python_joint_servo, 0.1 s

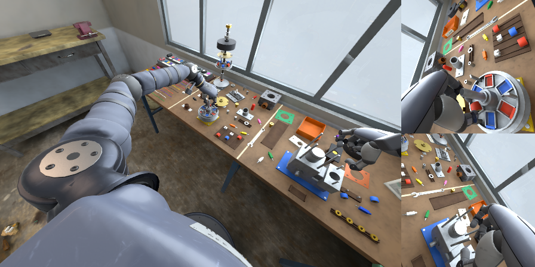R joints 89 59 -82 118 72 -66 37, 521 -189 1024, 0 0 -100, 91 42 0, 25, tips 16 19 106, 16 75 108, 6 43 74, -10 40 66, -22 39 59. L joints 75 51 -84 59 117 -55 -77, 653 361 871, 19 8 -98, -37 93 0, 9, tips 15 -29 124, 16 -62 125, 7 -45 62, -10 -42 56, -22 -42 51. Torso joints 679. Base. Head 35 52. Camera 112 44 1383, 50 36 -79, 58 -81 0
right.servo_j([1.560, 1.037, -1.425, 2.058, 1.256, -1.159, 0.645])
right.gripper.move(0.025)
right.move_thumb(0.016, 0.019, 0.106)
right.move_index(0.016, 0.075, 0.108)
right.move_middle(0.006, 0.043, 0.074)
right.move_ring(-0.010, 0.040, 0.066)
right.move_little(-0.022, 0.039, 0.059)
left.servo_j([1.304, 0.892, -1.472, 1.029, 2.048, -0.960, -1.351])
left.gripper.move(0.009)
left.move_thumb(0.015, -0.029, 0.124)
left.move_index(0.016, -0.062, 0.125)
left.move_middle(0.007, -0.045, 0.062)
left.move_ring(-0.010, -0.042, 0.056)
left.move_little(-0.022, -0.042, 0.051)
torso.move(0.679)
base.move(0.000, 0.000, 0.000)
head.move(0.619, 0.908)

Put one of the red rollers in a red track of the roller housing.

right.move_thumb(0.016, 0.018, 0.106)
right.move_index(0.017, 0.075, 0.107)
left.servo_j([1.320, 0.898, -1.468, 1.038, 2.040, -0.976, -1.334])
left.move_thumb(0.015, -0.028, 0.124)
left.move_index(0.016, -0.061, 0.125)
left.move_little(-0.021, -0.041, 0.051)
